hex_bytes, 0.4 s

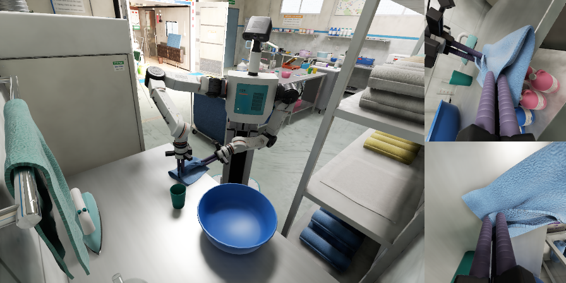R -127 694 859, 0 100 0, 26 0 97, 10. L -11 704 943, -86 31 -41, -11 67 74, 9. Camera 1591, 3 51 86, 100 -6 0

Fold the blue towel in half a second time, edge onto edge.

7FE7FF8008008007FFF3B81C7EC790800800800B07
